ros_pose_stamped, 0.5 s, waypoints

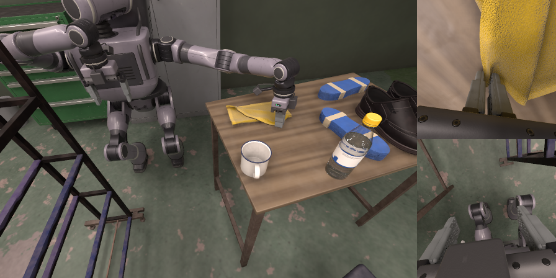R 399 60 872, 0 0 -100, 0 -100 0, 94. L 483 648 737, 7 8 -99, -79 62 -1, 11. Camera 1018 329 1238, -70 6 -71, 13 99 -5
right_pose: {position: {x: 0.3991, y: 0.0599, z: 0.8718}, orientation: {x: -1.000, y: 0.000, z: 0.000, w: 0.000}}
right_gripper: {position: 0.0940}
left_pose: {position: {x: 0.4831, y: 0.6483, z: 0.7369}, orientation: {x: -0.437, y: 0.898, z: 0.021, w: 0.051}}
left_gripper: {position: 0.0108}

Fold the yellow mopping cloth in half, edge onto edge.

right_pose: {position: {x: 0.3992, y: 0.0601, z: 0.8717}, orientation: {x: -1.000, y: 0.000, z: 0.000, w: 0.000}}
left_pose: {position: {x: 0.4813, y: 0.6483, z: 0.7429}, orientation: {x: -0.445, y: 0.893, z: 0.009, w: 0.058}}
left_gripper: {position: 0.0052}
